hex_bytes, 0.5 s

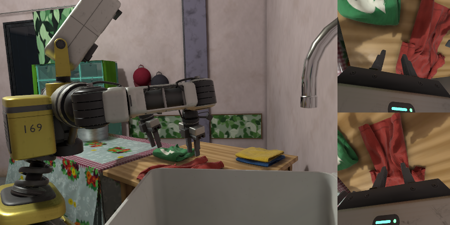R 88 302 1106, 6 98 20, 56 13 -81, 38. L -72 293 1219, 26 97 6, 56 -10 -82, 44. Base. Camera 400, -1 12 99, 100 5 0

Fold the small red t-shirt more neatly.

6B09406D673F83E7F18DA800800800800800800999800800800
